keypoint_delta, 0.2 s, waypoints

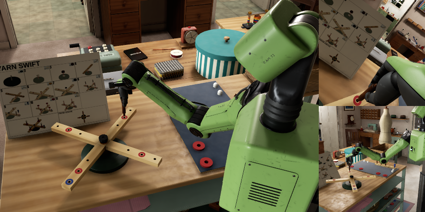R -136 796 1076, -3 100 1, -33 -2 94, 1, tips 16 35 123, 16 59 125, 7 45 62, -11 43 55. Base. Camera 947, 0 60 80, 100 -1 0

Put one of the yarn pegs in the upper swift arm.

R500508501498500502502500494t501512496i502486495m500500500r500500500 B500500500
